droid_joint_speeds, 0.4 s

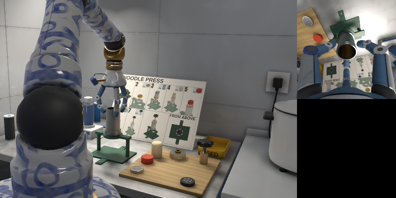R joints -36 41 -28 78 19 67 -35, 575 175 954, 0 0 -100, 75 67 0, 61, tips 0 -39 147, 33 19 146, -33 19 147. Torso joints 508. Base. Camera -317 -340 1202, 90 38 -19, 40 -92 4

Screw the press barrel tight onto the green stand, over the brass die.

[0.03, 0.00, 0.05, -0.01, -0.04, 0.00, -0.37, 0.73, 0.000, 0.026, -0.001, -0.017, -0.011, 0.000, 0.024, -0.014, 0.001, 0.000, 0.000, 0.000, 0.000]
